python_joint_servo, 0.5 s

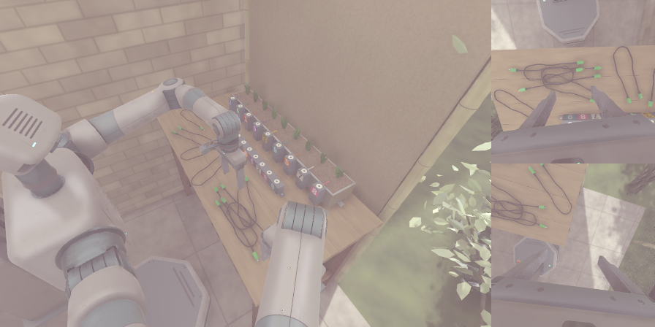R joints -4 116 15 124 -63 84 -143, 406 -446 259, 0 0 -100, 0 -100 0, 128. L joints 94 12 -83 103 -86 97 -89, 528 -44 168, 3 0 -100, 1 100 0, 88. Torso joints 635. Base. Camera 213 -559 885, 40 56 -73, 80 -60 -1
right.servo_j([-0.072, 2.018, 0.265, 2.162, -1.100, 1.467, -2.499])
right.gripper.move(0.128)
left.servo_j([1.640, 0.205, -1.440, 1.799, -1.507, 1.691, -1.551])
left.gripper.move(0.088)
torso.move(0.635)
base.move(0.000, 0.000, 0.000)

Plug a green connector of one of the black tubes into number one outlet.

right.servo_j([-0.071, 2.016, 0.264, 2.162, -1.101, 1.468, -2.500])
left.servo_j([1.610, 0.575, -1.446, 1.979, -1.700, 1.620, -1.810])
left.gripper.move(0.031)
